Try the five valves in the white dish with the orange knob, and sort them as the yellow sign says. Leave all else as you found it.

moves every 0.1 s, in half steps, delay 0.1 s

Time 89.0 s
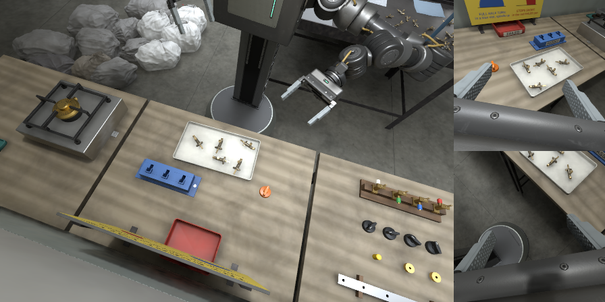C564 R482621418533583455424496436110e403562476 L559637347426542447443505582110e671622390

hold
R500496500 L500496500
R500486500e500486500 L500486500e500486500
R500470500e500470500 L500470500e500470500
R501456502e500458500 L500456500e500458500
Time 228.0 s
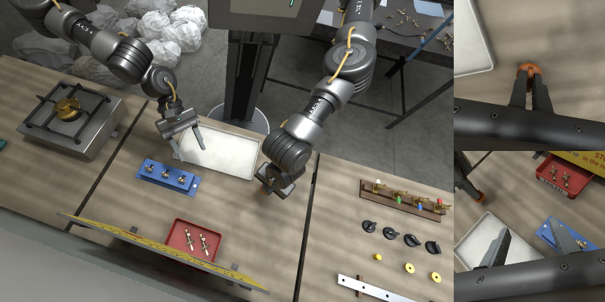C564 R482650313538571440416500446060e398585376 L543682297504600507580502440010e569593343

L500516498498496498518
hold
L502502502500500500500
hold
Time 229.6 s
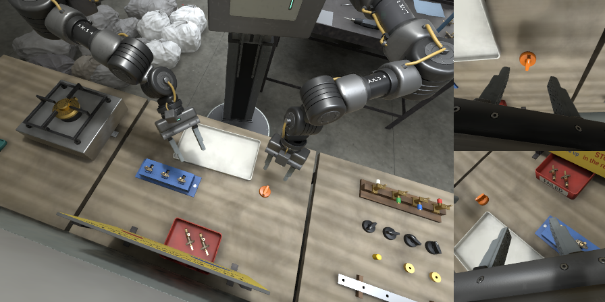C564 R482650313538570440416500446060e397585376 L548660308486591462584490446060e616582338

L508466528478502510500
hold
L498502498500500500500
hold
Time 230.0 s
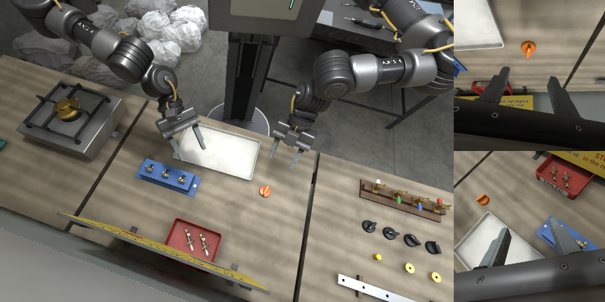C564 R482650313538570440416500446060e398585376 L549656311482586453584489447060e620581339

hold
L500500504
hold
hold
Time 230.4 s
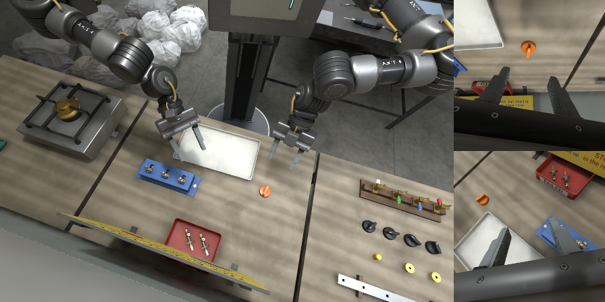C564 R482650314538570440416500446060e398585376 L549656311482586453584489447060e620581339

hold
hold
hold
hold
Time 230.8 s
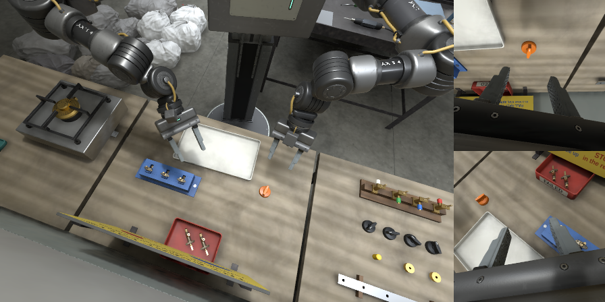C564 R482650313538570440416500446060e398585376 L549656311482586453584489447060e620581339

hold
hold
hold
hold
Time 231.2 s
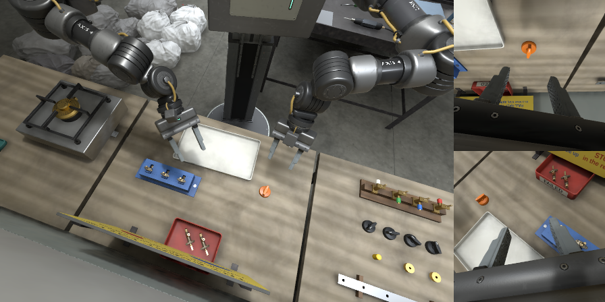C564 R482650313538570440416500446060e398585376 L549656311482586453584489447060e620581338

hold
hold
hold
hold
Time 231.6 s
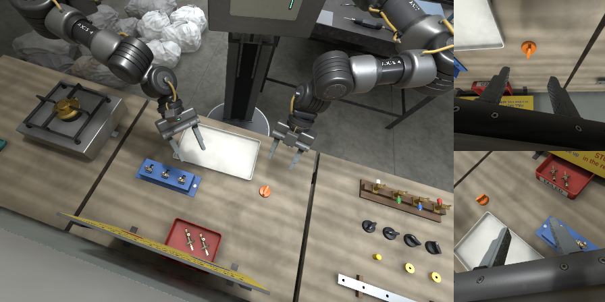C564 R482650313538570440416500446060e398585376 L549656311482586453584489447060e620581338

done
